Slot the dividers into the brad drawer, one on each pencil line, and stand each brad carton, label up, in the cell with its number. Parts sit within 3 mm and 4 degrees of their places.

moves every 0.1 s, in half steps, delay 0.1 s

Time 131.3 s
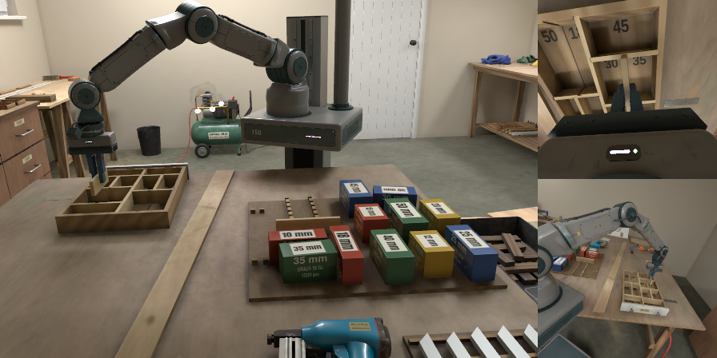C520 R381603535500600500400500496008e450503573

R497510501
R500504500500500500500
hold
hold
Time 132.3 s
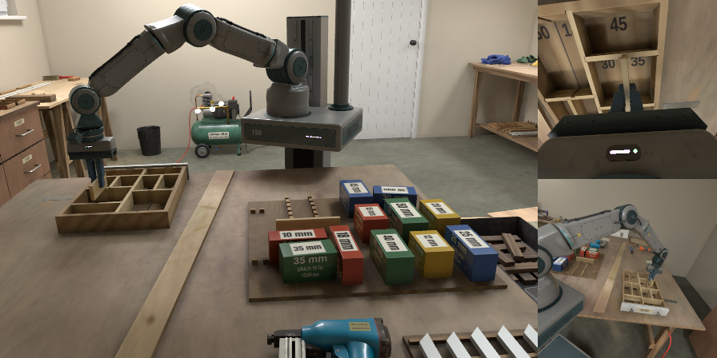C520 R381605535500600499400500495008e448505573

R505508504
R500508500501500498500
R500506500
R500506500
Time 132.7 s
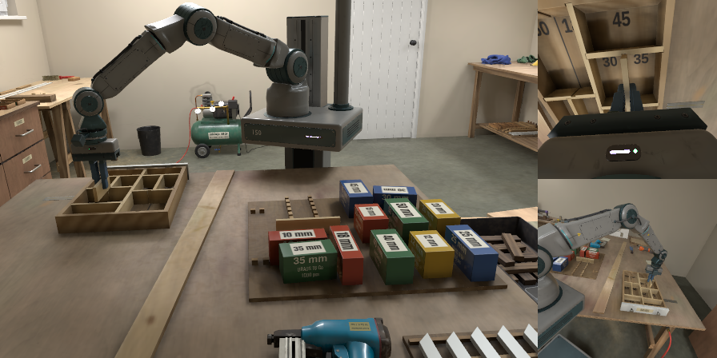C520 R382607537500600499400500495008e449504574

R501508498
R501514498
R500516500
hold
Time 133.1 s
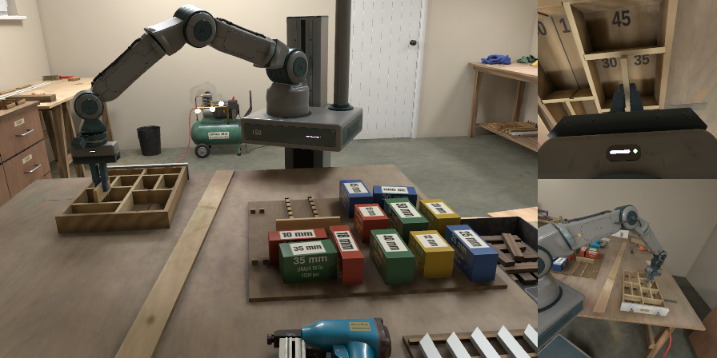C520 R382609536500600499400500495008e448505573

hold
hold
R500514500
R500526500
R500532500
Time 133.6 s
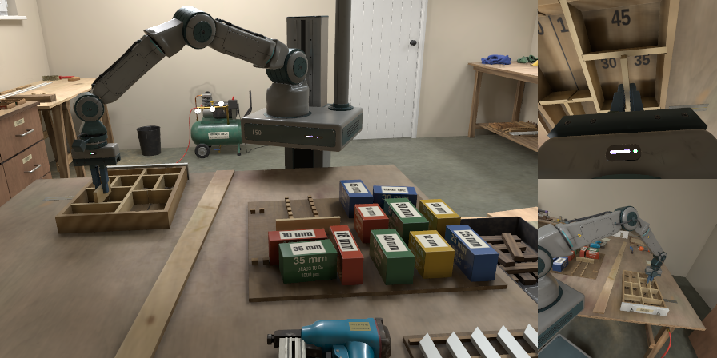C520 R382611536500600499400500495008e448506573

R500528500
R500522500
R500514500500500500511
hold
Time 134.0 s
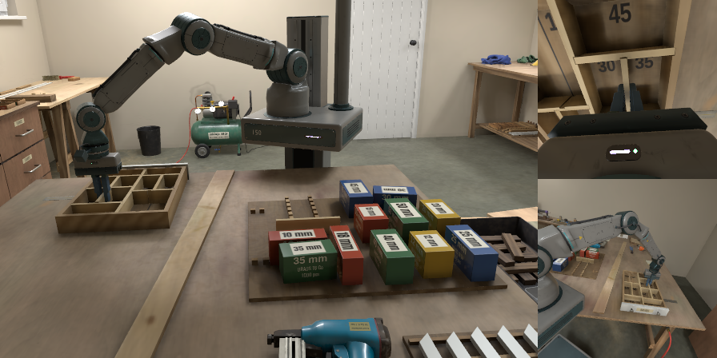C520 R382617536500600499400500495008e446510573

hold
hold
R500496500
R500484500
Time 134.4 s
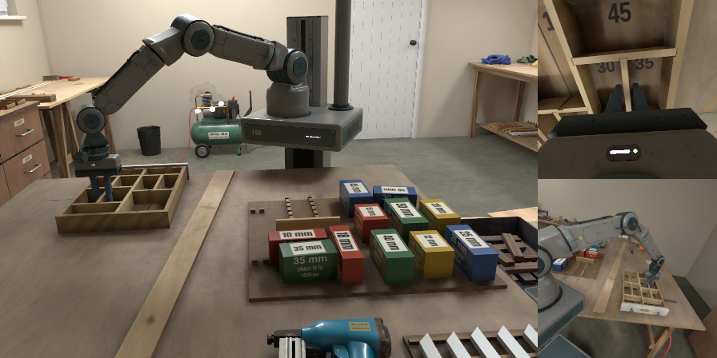C520 R382618536500600499400500495019e446511573

R500466500
R505436498
R516418494500504500500
R549426481500516500500
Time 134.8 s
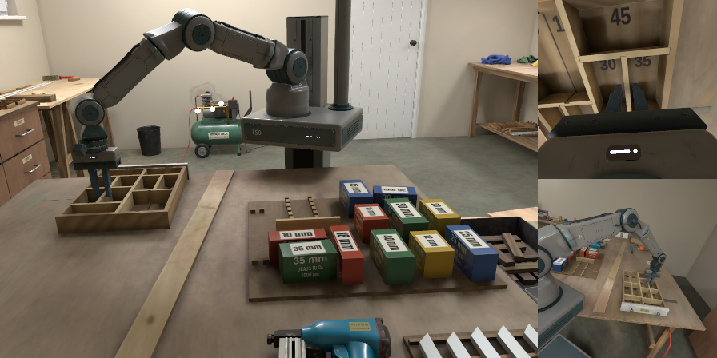C520 R382611536500600499400500495019e448506573

R583452471500528500500
R605476462500534500500
R608490461501536498500e578460466
R608498461503538499500
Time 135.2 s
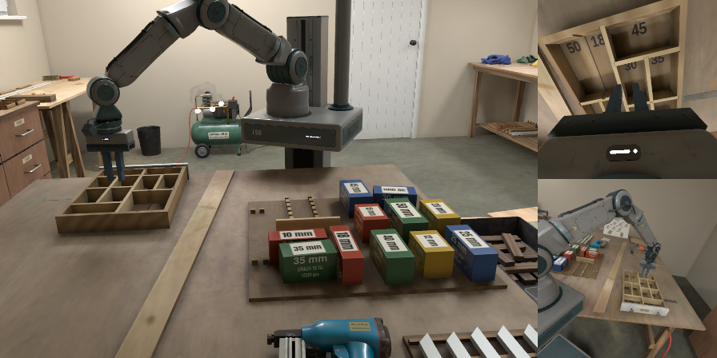C520 R397599531500600498401500513019e460492571

R608500461503538499500
R609500461500536500500
R609500461500536500500
R609500461501536498500
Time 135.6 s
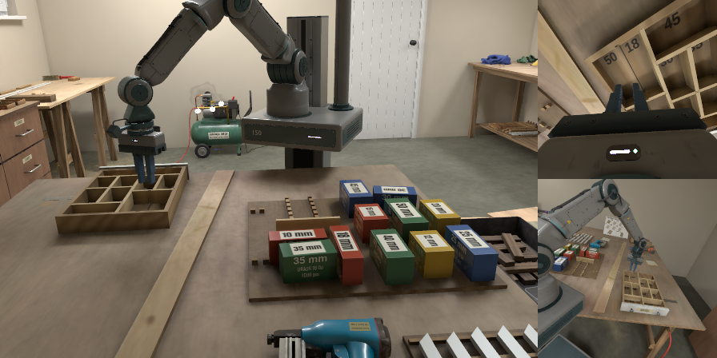C520 R420599522500600499408500539019e476487564

R608500459501536498500
R608500461500536500500
R609500461502536501500
R609498461500536500500e584498482
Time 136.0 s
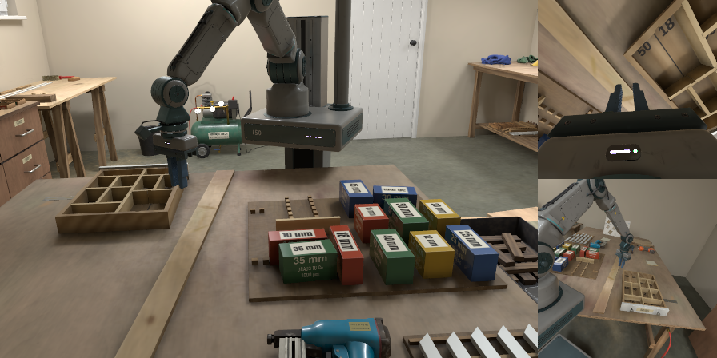C520 R442599514500600499421500562019e492483560

R608500461501536498500
R608500461501536498500
R608500461500536500500
R609500461500536500500
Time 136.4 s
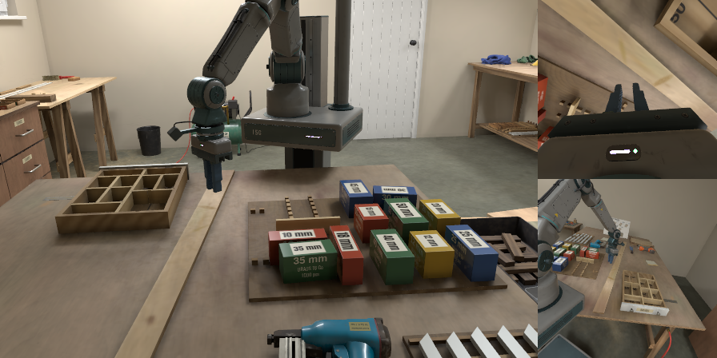C520 R465599506500600500440500580019e509484557

R609500461500536500500
R608500461500538500500
R608500461500538500500
R607504462500536500500e577528497
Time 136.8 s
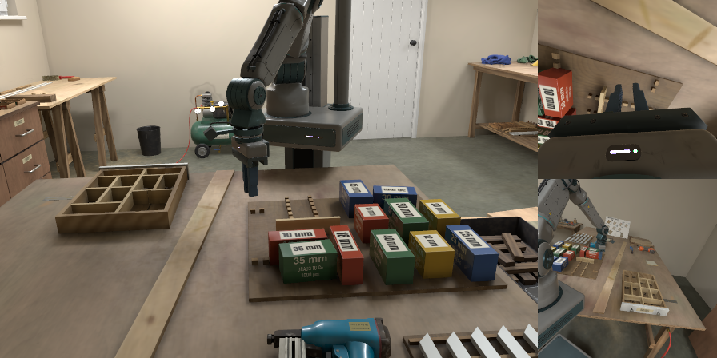C520 R488599498500600499464500593019e525486557

R605508462500534500500
R593514467500530500500
R573518473500526500500
R543520485500516500500
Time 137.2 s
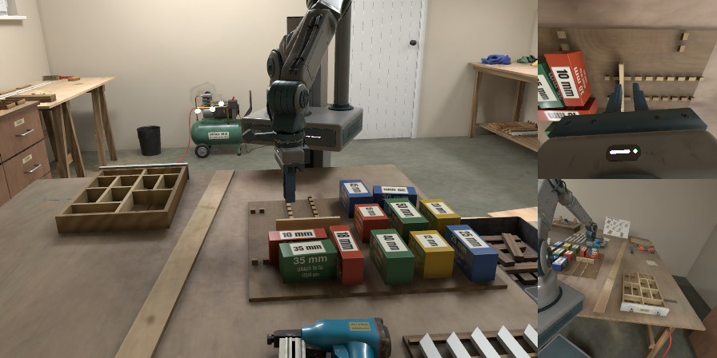C520 R510601490500600500487500599019e539492556

R519516493
R505510498
hold
hold
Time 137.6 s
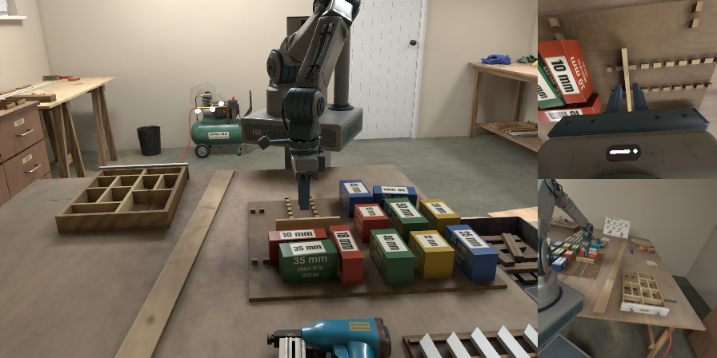C520 R516604488500600500495500600019e543495555

hold
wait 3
R498510499500502500500
R498522499
R497538501
